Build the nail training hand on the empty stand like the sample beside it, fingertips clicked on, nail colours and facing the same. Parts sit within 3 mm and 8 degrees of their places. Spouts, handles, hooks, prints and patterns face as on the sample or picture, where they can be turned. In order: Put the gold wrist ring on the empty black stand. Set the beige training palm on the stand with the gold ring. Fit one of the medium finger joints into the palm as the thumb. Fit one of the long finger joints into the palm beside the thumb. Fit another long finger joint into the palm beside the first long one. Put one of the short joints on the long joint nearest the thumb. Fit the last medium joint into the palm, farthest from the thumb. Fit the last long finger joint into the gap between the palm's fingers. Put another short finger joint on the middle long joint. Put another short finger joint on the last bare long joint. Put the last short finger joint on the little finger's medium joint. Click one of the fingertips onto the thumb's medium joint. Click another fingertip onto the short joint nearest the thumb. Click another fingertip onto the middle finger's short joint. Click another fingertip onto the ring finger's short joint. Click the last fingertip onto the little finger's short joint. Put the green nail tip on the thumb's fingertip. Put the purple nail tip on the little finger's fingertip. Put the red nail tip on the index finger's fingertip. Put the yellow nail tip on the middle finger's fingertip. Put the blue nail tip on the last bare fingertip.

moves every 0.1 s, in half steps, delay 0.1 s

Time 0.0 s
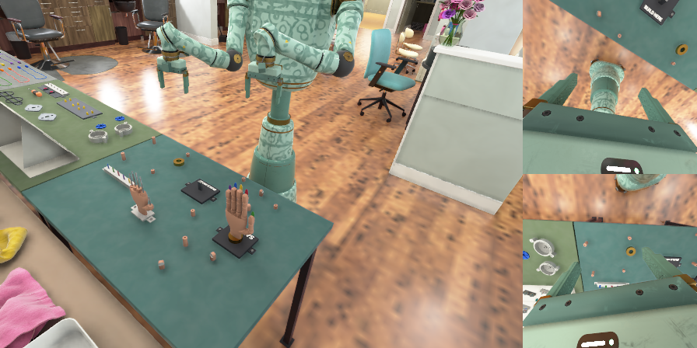C535 R418622561501600501593500463110e478594589 L513609515500600500407500537110e582572523

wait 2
B503502501
B506504502
L500500498 B509506502
B512508503
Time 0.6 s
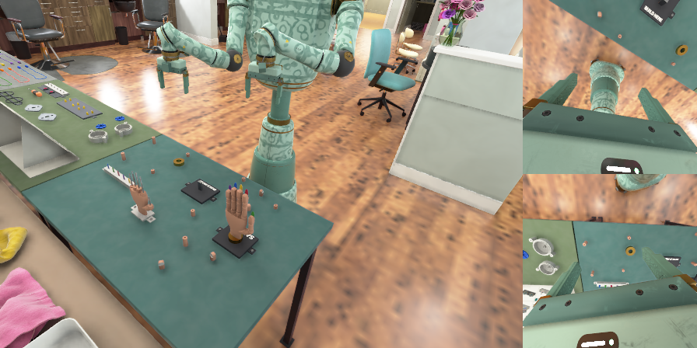C535 R419622559501600501593500463110e479594587 L513609513500600500407500537110e582572521

B515510504
B517512505
R502498500 B520513506
R502498500 B522515506
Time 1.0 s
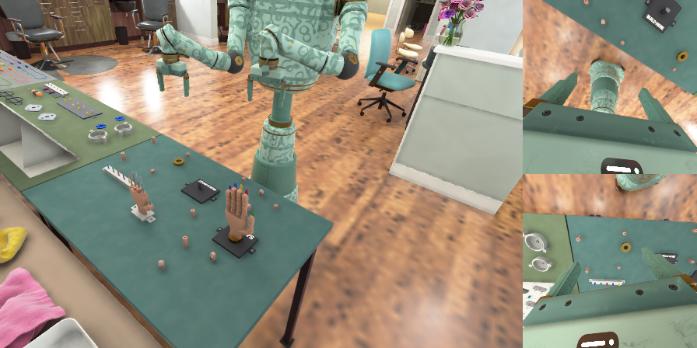C535 R421622549501600501593500464110e481594577 L516609505500600500407500536110e585572513

B524516506
B525517507
L502500500 B527518508
B528520508
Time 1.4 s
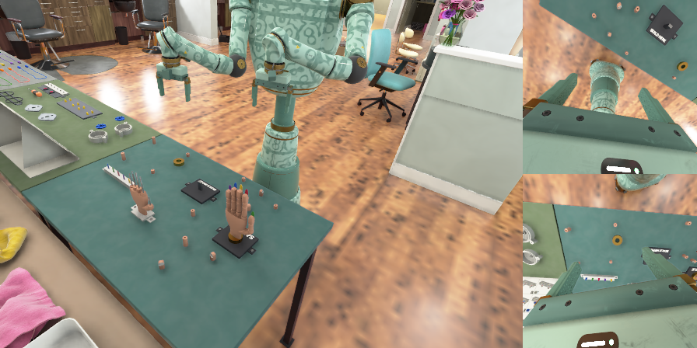C535 R425622535501600501594500466110e485594563 L521609492500600500406500534110e590572501

B529520508
B530520508
B530520508
B530521508
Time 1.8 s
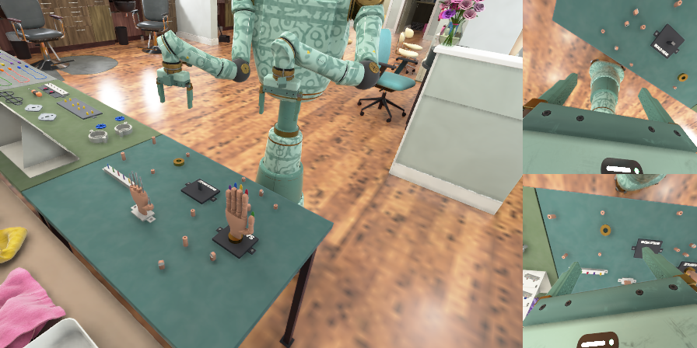C535 R430622517501600501595500468110e489594547 L527610477500600500405500532110e596572488

B530520509
B529520509
B528519508
B527519507
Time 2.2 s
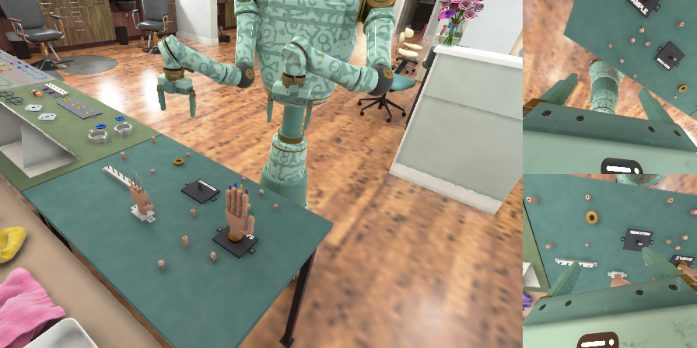C535 R436622500501600501596500471110e494594532 L534610462500600501404500529110e603572474

B526517507
B524516507
B522515506
B519513505
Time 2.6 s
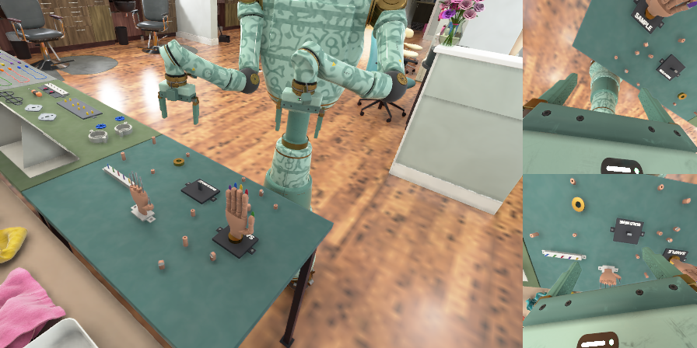C535 R441622485501600501596500473110e499594519 L540610449500600501404500527110e608572464

B517511505
B515510504
B512508503
B509506502
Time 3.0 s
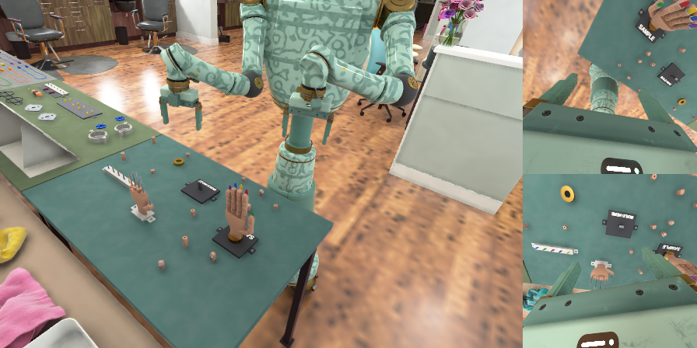C535 R445622476501600501597500474110e501594511 L544610441500600501403500526110e612572457

B506504502
hold
hold
hold
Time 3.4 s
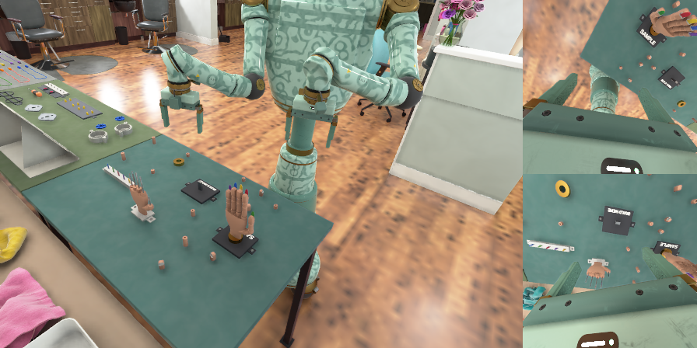C535 R446622473501600501597500474110e502594509 L545610439500600501403500525110e612572455

hold
hold
hold
R500498500
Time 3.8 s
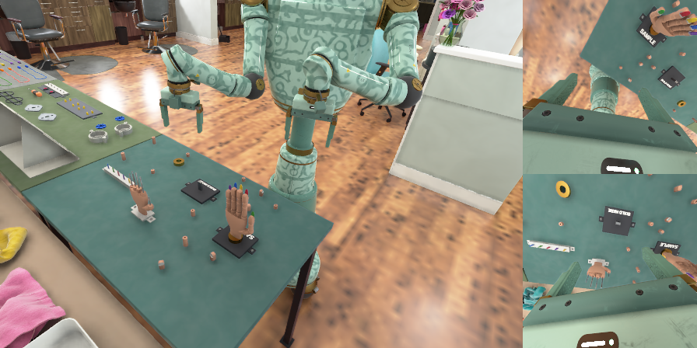C535 R446622473501600501597500474110e502594509 L545610439500600501403500526110e612572455

R499494496500498502500
R497490485497494505500
R494482474496490507500
R492476465495486511500
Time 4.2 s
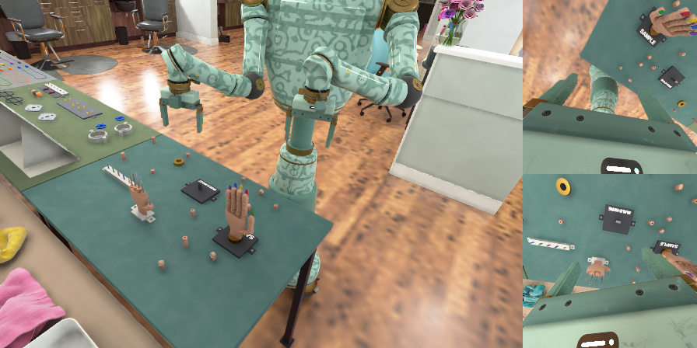C535 R445621471498600500597502477110e501594508 L545609439500600500403500526110e612572455

R492470457495484513500
R496466450494480517500
R498460442493476519500
R503460435493472521500
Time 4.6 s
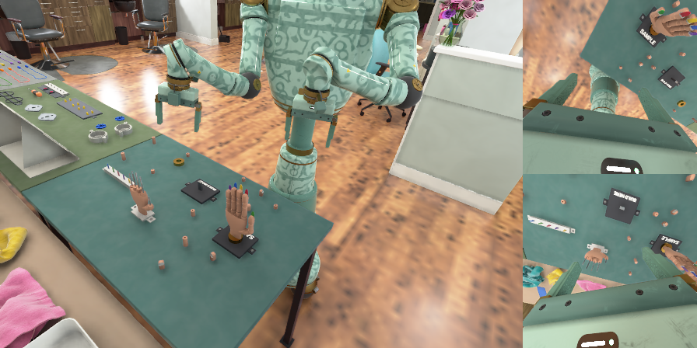C535 R444614461488599495599512490110e496593507 L545610439500600501403500526110e612572455

R506458432494468523500
R513460431495466528500
R521464431497464530500e458496502
R529470433499460531500e454494503
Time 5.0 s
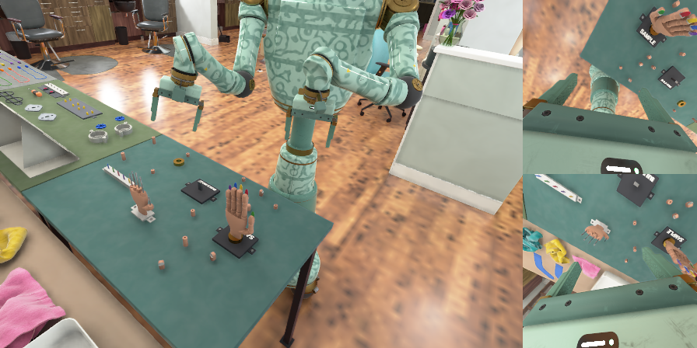C535 R445606446472595488595530512110e489592507 L545610439500600501403500526110e612572455

R534478436503456532500e454492503
R533488442505448530500e442488509
R526496453505434522500e417484521
R519502472508422510500e393476534
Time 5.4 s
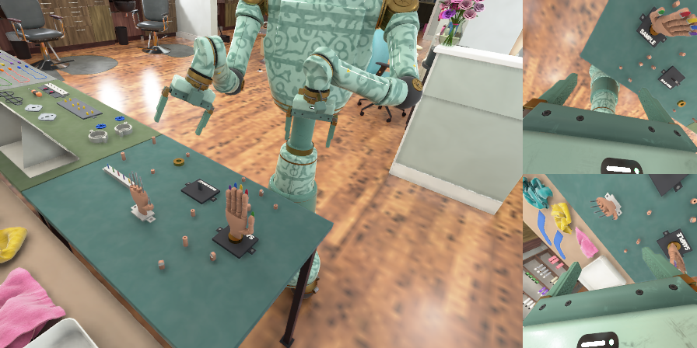C535 R452602433457588478576548544110e476589509 L545609439500600501403500526110e612572455

R519514498514418501500e382468543
R518526527521418497500e382458552
R512530550528424494500e386444555
R493516564530438495500e389424549
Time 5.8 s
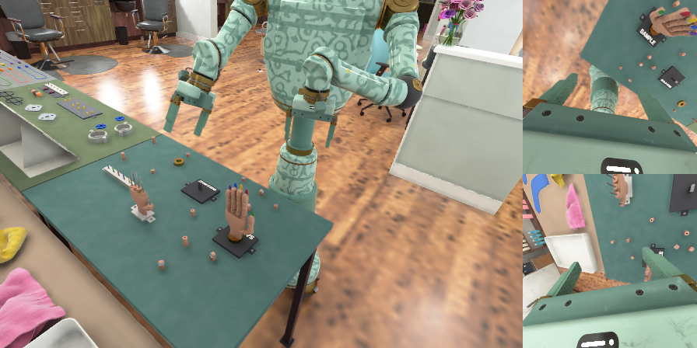C535 R455606434472590468537541583110e452581518 L545610439500600501403500526110e612572455

R466498574532454497500e396408549
R444486587532466497500e405398551
R433478599532478497500e415392560
R422468600524492502500e428390567
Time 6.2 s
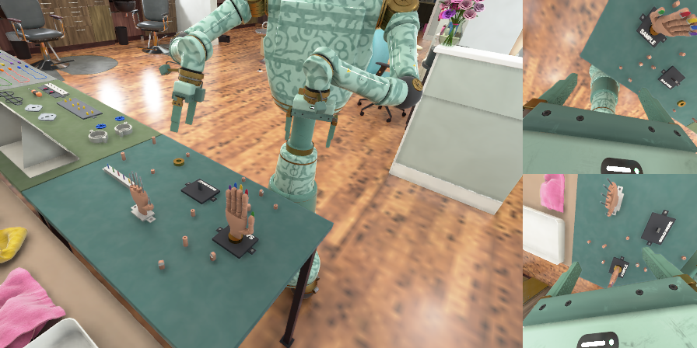C535 R447605450482596481509521597110e433560529 L545610439500600501403500526110e612572455

R410458598517504508500e443390575
R410458600512512509500e457396582
R416464609511520507500e471408592
R428472616508524502500e484422599
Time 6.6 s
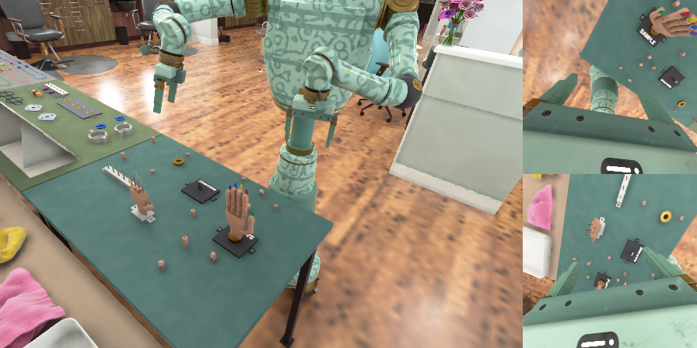C535 R429598470476597493512510599110e423539547 L545610439500600501403500526110e612572455

R442480620507526498500e496438600
R459488620506528493500
R475496613502530490500e516462596 Le500500500
R489502604501528488500e519474591
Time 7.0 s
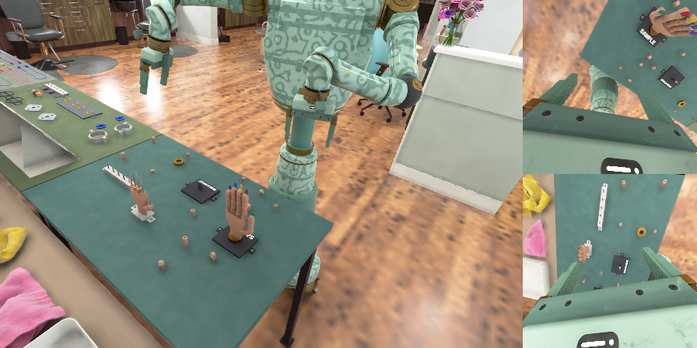C535 R418594495478597501531506595110e424528568 L545609439500600501403500526110e612572456

R504508594499526485500e525490584
R513512583500524484500e525496576
R518514568498524483500e526502564
R521514557496520485500e526504556
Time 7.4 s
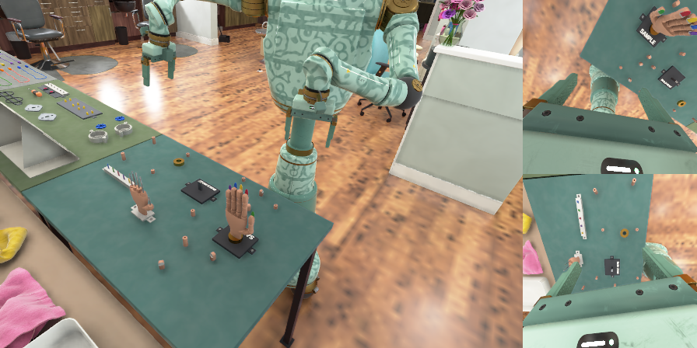C535 R419596514489599503549503587110e430526584 L545609439500600501403500525110e612572455

R524516545495518486500e524506545
R521510534497514489500e520508538
R517508525498510489500e515508524
R511504515499506494500e508506516
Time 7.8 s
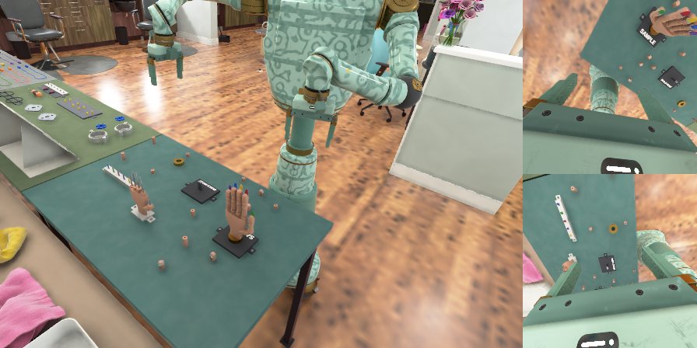C535 R423599523498600501559500581110e434528593 L545610439500600501403500525110e612572455

R506504508
hold
hold
hold
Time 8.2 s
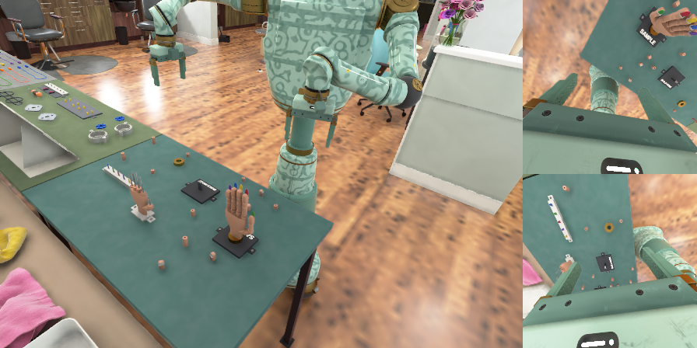C535 R425600524500600501561499580110e435528593 L545610439500600501403500526110e612572455

hold
R500500500
R500504500e500492498
R502508500e499488498
R502512500e499492498 L502498500
R500514500e499496498
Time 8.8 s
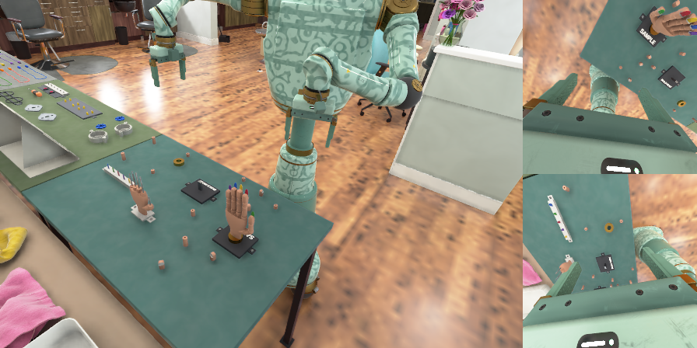C535 R425601524500600501560499580110e434527593 L545610439500600501403500526110e613573454

R500518500e499498496 Le500500490
R500520500e499502496 Le500502490
R500522500e499508496 Le501504488
R500526502e500512498 L500498500e499504485
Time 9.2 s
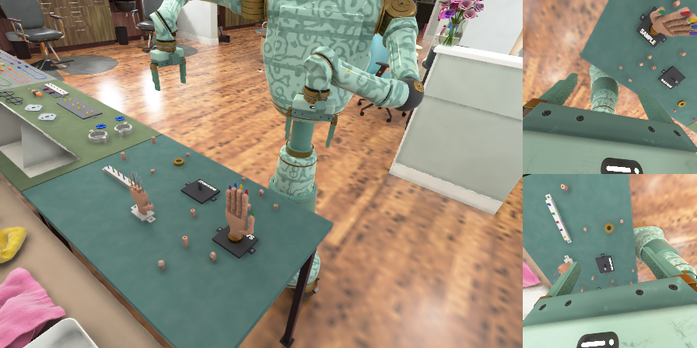C535 R424605524500600501560499580110e434527591 L545609439500600500403500525110e613574452

R502528500e501514496 Le500504484
R502530500e501518496 Le500504484
R502534500e501520496 Le500504484
R500536502e501522496 Le500504484
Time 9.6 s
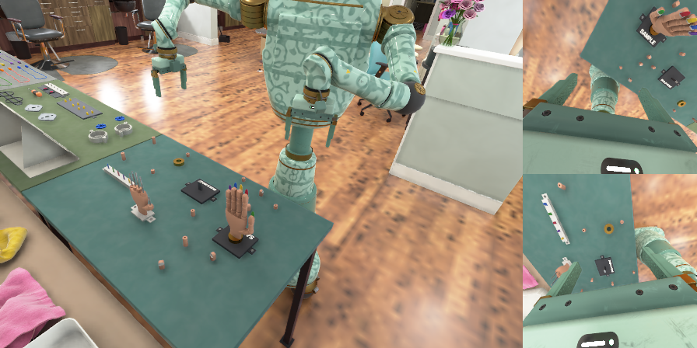C535 R425612524500600501560499580110e434531590 L545609439500600500403500525110e613575449

R500538502e501524496 Le500504482
R500538500e501526494 Le500504482
R500540500e499528494 Le500504482
R500542500499500498500e499528494 Le500504484
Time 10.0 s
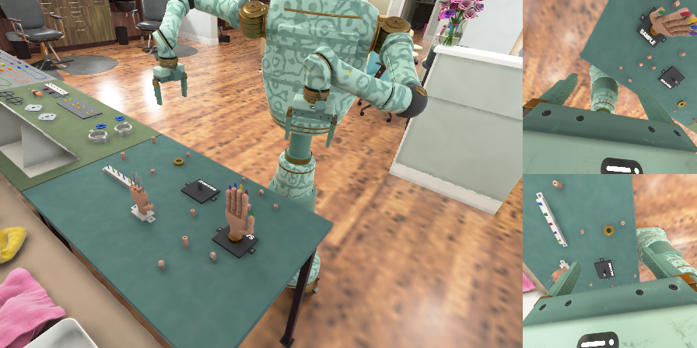C535 R425620524500600501560499580110e434537589 L545609439500600500403500525110e613576445

R500544500e499528494 Le499504485
R502546500e498528491 Le499502485
R502546500e498528489 Le499502485
R502546500e498530489 Le499502485
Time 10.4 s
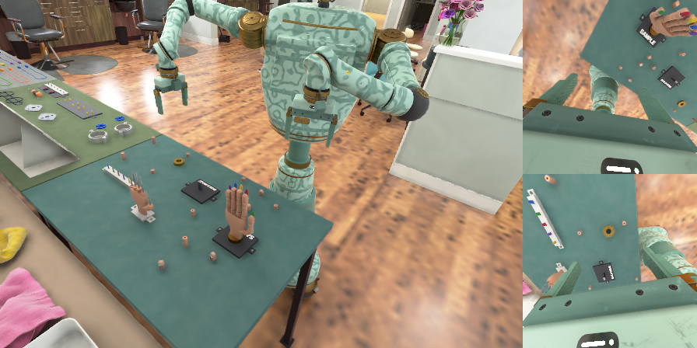C535 R425630524501600500560499580110e433542587 L545609439500600500403500525110e613576442

R500544500e500530492 Le499502487
R500540500e500528492 Le499504487
R500540502e502528492 L501500502e498504489
R501542502e500530492 Le498504489
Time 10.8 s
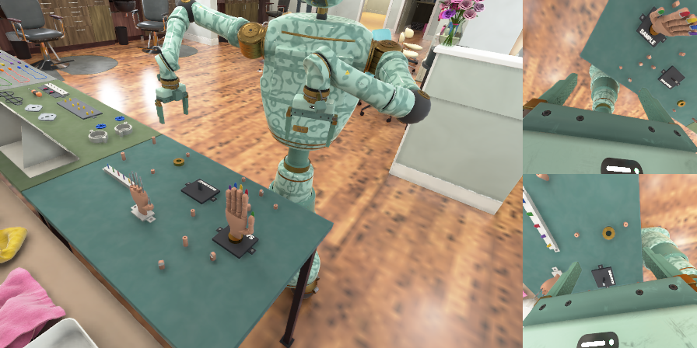C535 R424639524501600500560499580110e433549586 L545609439500600500403500525110e613577439

R502538500e500528492 Le498502491
R500534500e502524492 Le498502491
R500538500e502528490 Le498504491
R502544500e502530490 Le498504491
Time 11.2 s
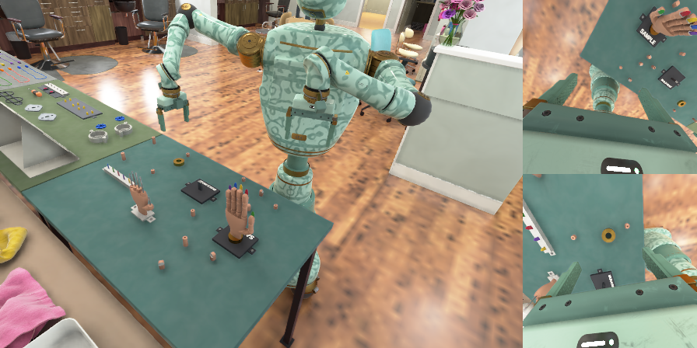C535 R424648524501600500560499580110e434554584 L545609439500600500403500525110e613578437

R500544500e502530490 Le498504491
R500542502e502530490 Le498504493
R501540502e500528490 Le498504493
R500538500e501524488 Le497504495
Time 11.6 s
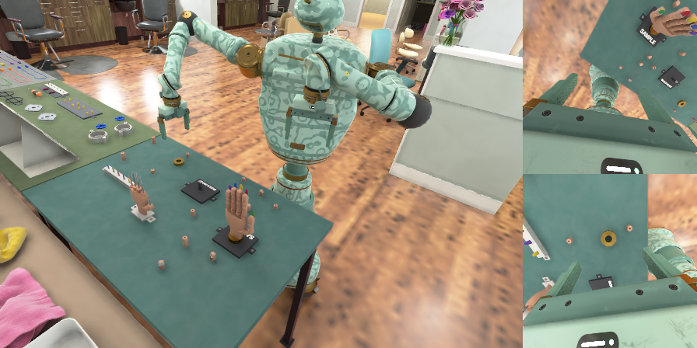C535 R425657524501600500560499580110e434561582 L545609439500600501403500525110e612579436

R500536500e503524488 Le497506495
R500536500e505524489 L502502500e497506495
R502534500e507522489 Le497504495
R501530502e507520489 Le497504497
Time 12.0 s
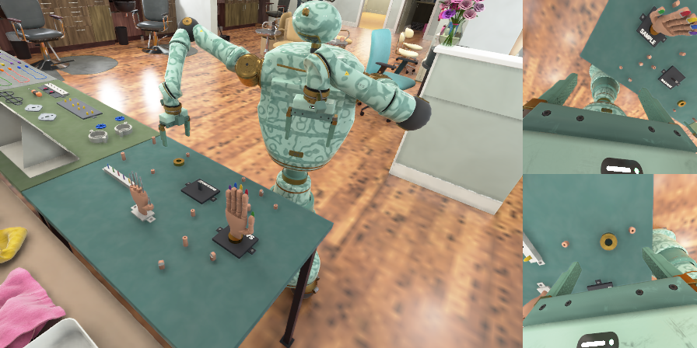C535 R424665524501600500560499580110e435565579 L545609439500600500403500525110e612580435

R500528500e504518491 Le497504497
R500526502e501516488 Le496504499
R502524500500502500500e501512488 Le498504500
R502520500e501510488 L500502500e498504500
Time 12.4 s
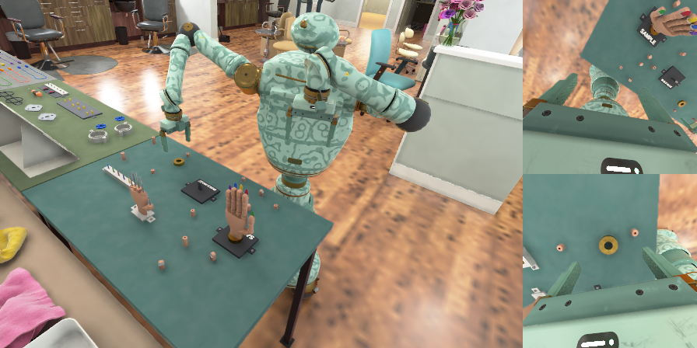C535 R424671524501600500560499580110e436569577 L545609439500600501403500525110e612581435

R500518500e501508488 Le498502500
R500516502e500506490 Le500498500
R500512502e500504490
R502508500e500500490
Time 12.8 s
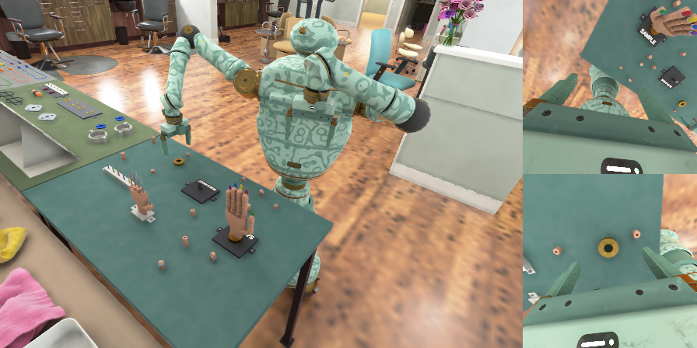C535 R424675524501600500561499579110e436570575 L545609439500600500403500525110e612581435

R502506500e500498490 Le501494502
Re499498494
hold
hold
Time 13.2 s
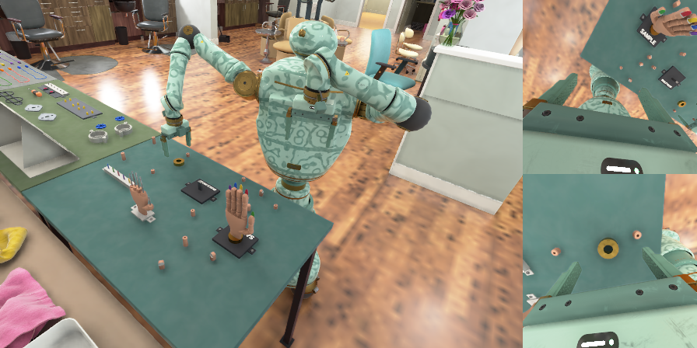C535 R425675524501600500561499579110e436569574 L545609439500600501403500525110e612580435

hold
hold
Re500508508
Re500526525
Re502540535
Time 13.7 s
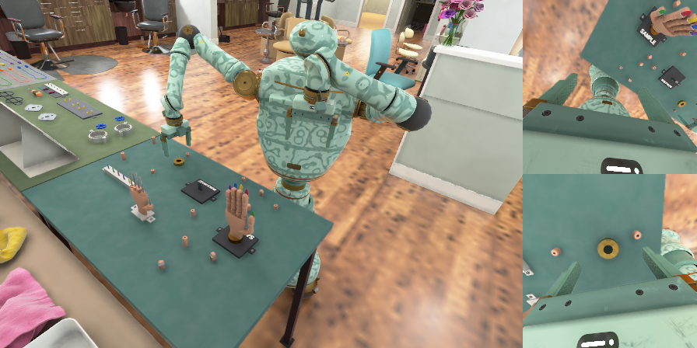C535 R425676524501600500561499579110e436572576 L545609439500600501403500525110e612580435

Re501546537
Re502548535
Re502550533
R500500500e503550530
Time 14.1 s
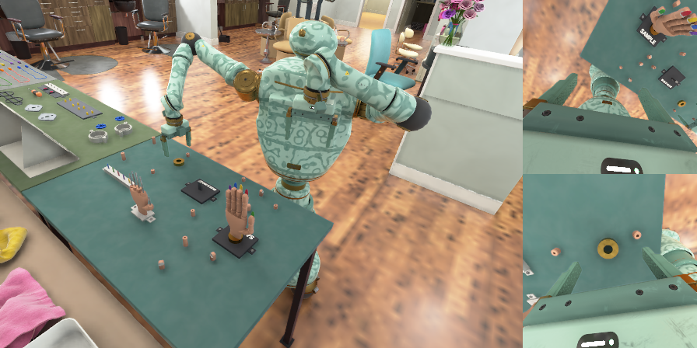C535 R425676524501600500561499579110e436581584 L545609439500600501403500525110e612580435

Re504550526
Re505550524
R500498498e505552522
Re505554520
